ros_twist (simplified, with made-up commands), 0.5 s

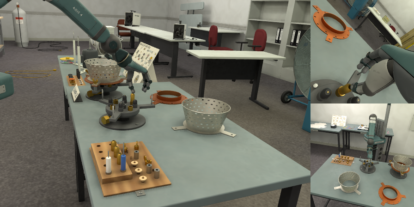R 429 568 126, 5 7 -100, 56 82 8, 35, tips 15 22 124, 24 72 125, 7 72 125. Base. Camera 1054 -402 459, -46 83 -32, 86 50 5

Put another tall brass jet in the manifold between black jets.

twist: {linear: {x: 0.039, y: -0.108, z: 0.030}, angular: {x: 0.00, y: 0.01, z: -0.15}}
gripper: {position: 0.037}
thumb: {thumb_x: 0.000, thumb_y: 0.000, thumb_z: 0.000}
index: {index_x: 0.000, index_y: 0.000, index_z: 0.000}
middle: {middle_x: 0.000, middle_y: 0.000, middle_z: 0.000}
cmd_vel: {linear: {x: 0.000, y: 0.000}, angular: {z: 0.000}}
